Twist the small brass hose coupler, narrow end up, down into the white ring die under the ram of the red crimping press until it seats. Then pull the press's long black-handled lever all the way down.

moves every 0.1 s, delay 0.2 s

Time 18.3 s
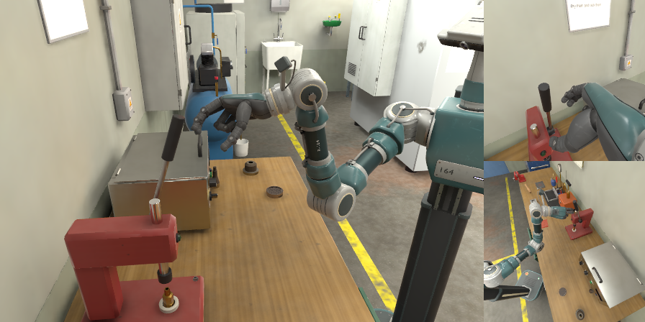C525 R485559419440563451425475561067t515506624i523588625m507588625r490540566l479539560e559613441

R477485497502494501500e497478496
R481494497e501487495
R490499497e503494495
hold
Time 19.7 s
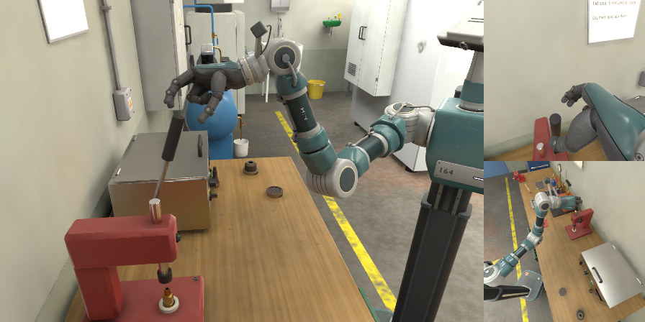C525 R474547418446566447417472549067t515506624i523588625m507588625r490540566l479539560e557597437

R488523495
R483530491m500495500
R485528490t500504500i500495500m500495500
R489522491t500504500i500495500m500495500
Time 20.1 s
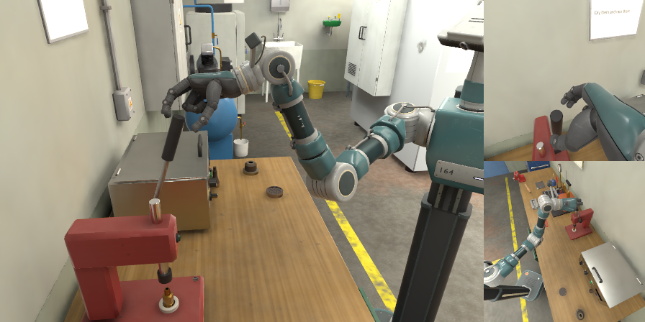C525 R471551417447566447417472549060t515509624i523584625m506584625r490540566l479539560e557600437

R494514494t500504500i500495500m500495500
R498507497t500504500i500495500m500495500
Rt500504500i500495500m500495500
Rt500504500i500496500m500496500
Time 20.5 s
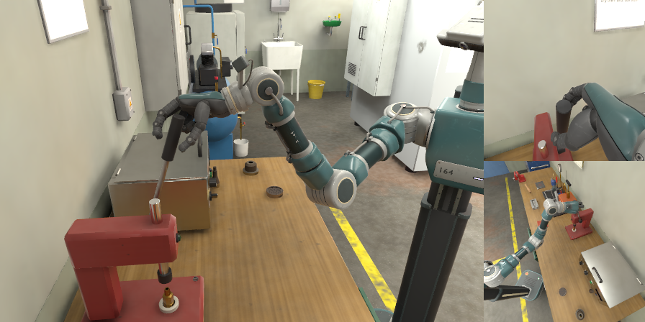C525 R465561413447566447417472549049t515514624i523577625m506578625r490540566l479539560e558605438

Rt500504500i500496500m500496500
Rt500504500i500496500m500496500
Rt500504500i500496500m500496500
R507501501500500503500t500505500i500496500m500496500
R513503502500500506500t500505500i500496500m500496500
